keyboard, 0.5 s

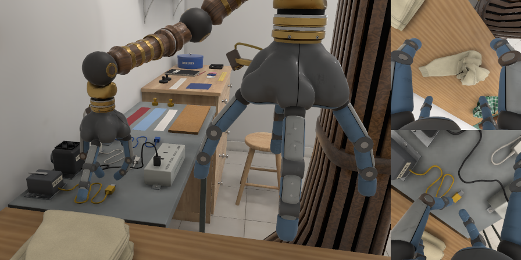R -227 422 790, 0 100 0, 99 0 -17, 27, tips 0 -23 179, 146 0 158, 0 24 179, -146 0 157. L 121 213 398, 0 100 0, 18 0 98, 195, tips 0 110 179, 110 0 179, 0 -110 179, -110 0 179. Camera 484, 1 35 94, 100 -2 0

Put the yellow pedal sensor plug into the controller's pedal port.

R> a2 f40 x1
